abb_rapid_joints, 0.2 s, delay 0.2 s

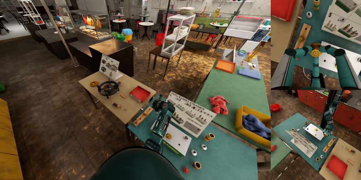R joints 28 21 90 41 -78 106, 568 -169 256, 32 -11 -94, -71 -69 -16, 25, tips 0 -21 152, 18 10 151, -18 10 152. Torso joints 835. Base. Camera 110 5 971, 69 4 -72, 6 -100 0
MoveAbsJ [27.8,21.0,89.6,41.1,-78.2,106.1], vmax, fine, tool0;
g_MoveTo 25.1;
Set_thumb [0.0,-21.4,151.8];
Set_index [17.6,10.2,151.4];
Set_middle [-18.0,10.4,151.7];
Set_torso [835.2];
Set_base [0.0,0.0,0.0];

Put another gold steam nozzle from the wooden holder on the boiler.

MoveAbsJ [35.2,21.2,81.1,41.7,-99.8,84.5], vmax, fine, tool0;
g_MoveTo 10.6;
Set_thumb [0.0,-7.6,145.3];
Set_index [2.7,0.2,142.5];
Set_middle [-2.0,-1.6,141.7];
Set_base [-0.2,0.0,0.0];
